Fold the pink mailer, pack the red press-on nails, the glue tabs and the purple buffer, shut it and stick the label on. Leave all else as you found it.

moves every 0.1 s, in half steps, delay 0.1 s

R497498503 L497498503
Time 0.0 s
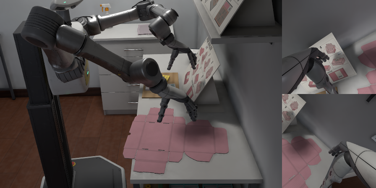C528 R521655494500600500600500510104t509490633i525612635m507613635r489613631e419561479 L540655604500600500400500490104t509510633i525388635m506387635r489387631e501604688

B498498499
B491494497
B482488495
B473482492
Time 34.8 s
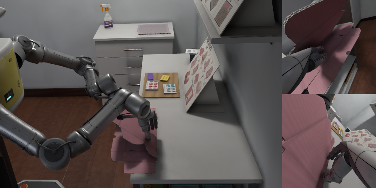C528 R496699531519598499515498599044t514523633i522579634m506588635r489590631e412670466 L466713564494599490417500555039t530395601i529345605m505334609r481344606e410673663

R494532497t497484501i503516502
Rt498489500i504517502 Lr501503504
Rt499493500i505518502m500501500
Rt499493500i506519502 Lm500529523
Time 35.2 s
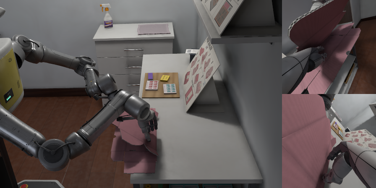C528 R496700531519598500515497599053t513515634i521581633m506588635r489590631e412671466 L466713563494599490417500555040t530395601i529345605m504334609r481344605e410673663

Rt500497500i507519502 Lr501502503
Rt500502500i508519501
Rt501504500i508519501
Ri509519500 Lr501503503
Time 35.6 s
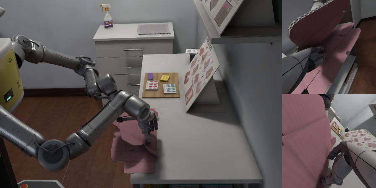C528 R496700530519598500516497599061t512509634i521585635m506589635r489590631e412671465 L466713563494599490416500555039t530395601i529345605m504334609r481343606e410673663

Ri510520500
Lr501502502
Ri511518500 Lr500502501
Ri512518499 Lr500503502
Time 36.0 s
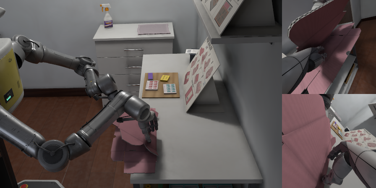C528 R497700530520598500516497599060t512513634i522588635m506589635r489590631e412671465 L466713563494599490416500555039t530395601i529345605m505334609r481344606e410673663

Ri512517499
Ri509512499 Lr501504504
Rt500501500i504504500 Lr501504504
Ri504501500
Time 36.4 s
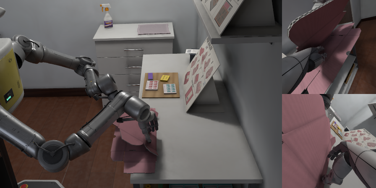C528 R497700530520598500517496599061t512512634i522590635m506589635r489590631e411672465 L466713563494599490417501555039t530395601i529345605m505334610r481344605e410673663

Rt500501500i504501500
hold
Ri506502501
Rt501504500i507503501
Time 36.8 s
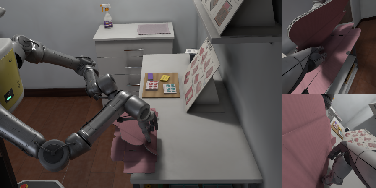C528 R497701531520598500516497599060t512512634i522588635m506589635r489590631e412671465 L466713564494599490417500555039t530395601i529345605m505334610r481345606e410673663

Lr500503504
Rt501504500i508503501
Lr500504505
Lr500503503
Rt500502501i508504502 Lm499528523r499502503
hold
Ri509504501 Lr499502502
Lm500528523r499502502
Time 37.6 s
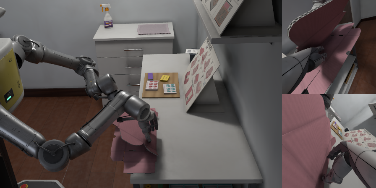C528 R497700531520598500516497599057t513515634i522587636m506589635r489590631e412672465 L465713564494599490417500555039t530395601i529345605m505334609r481344606e410673663

Ri510505500
Rt500499499i510504501
Ri511504501
Rt500498499
Ri511505500
Rt500499500
